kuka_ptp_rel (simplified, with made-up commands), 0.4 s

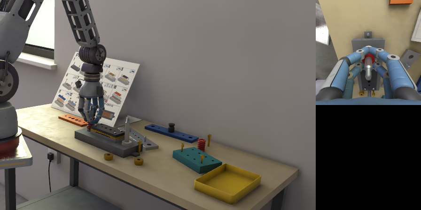R joints -26 23 131 -2 26 4, 653 173 877, 0 -1 -100, 91 41 0, 0, tips 19 -4 147, 18 8 147, -18 6 148, -18 -7 147. Torso joints 395. Camera 214 -1160 1308, 46 85 -25, 89 -46 8

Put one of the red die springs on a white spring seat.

PTP_REL {A1 -0.01, A2 0.15, A3 -0.20, A4 0.00, A5 0.05, A6 0.00}
SET_thumb({thumb_x -0.4, thumb_y -10.9, thumb_z 1.1})
SET_index({index_x 0.0, index_y 10.6, index_z 2.0})
SET_middle({middle_x 0.0, middle_y 11.7, middle_z 2.0})
SET_ring({ring_x 0.0, ring_y -11.6, ring_z 2.3})
